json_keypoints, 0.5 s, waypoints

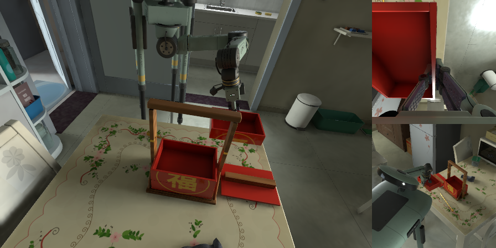R 694 204 890, 13 31 -94, -92 38 0, 5. Base. Camera 1245 -210 1346, -73 26 -63, 27 96 9
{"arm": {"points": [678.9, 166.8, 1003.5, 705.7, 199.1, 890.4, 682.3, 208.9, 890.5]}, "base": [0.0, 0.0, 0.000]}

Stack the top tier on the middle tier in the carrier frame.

{"arm": {"points": [673.2, -13.2, 1042.6, 700.5, 18.7, 929.8, 682.0, 26.7, 929.3]}, "base": [-0.1, 0.1, 0.000]}
